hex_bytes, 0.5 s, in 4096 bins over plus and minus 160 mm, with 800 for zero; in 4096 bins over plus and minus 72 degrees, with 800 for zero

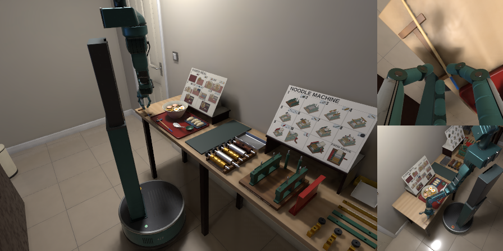R -409 769 1678, 0 100 0, 85 0 -52, 28, tips 0 -23 152, 19 11 153, -19 11 153. Base. Camera 836, -2 50 87, 100 5 0

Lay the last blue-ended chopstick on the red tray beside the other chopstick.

80480DA02800800800CFA800800800800800800800800800800800800
